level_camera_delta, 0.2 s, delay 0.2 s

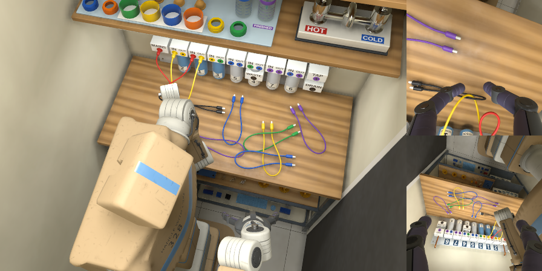R 72 1085 261, 1 87 48, -100 0 2, 126, tips 0 -74 146, 0 74 147. L -207 1458 802, -4 99 14, -100 -3 -7, 27, tips 0 22 146, 0 -22 146. Base. Camera 1622, -5 90 43, 100 6 0

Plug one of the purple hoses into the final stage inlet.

R498500499t500500500 L498500500t500499499i500500500 B510502500
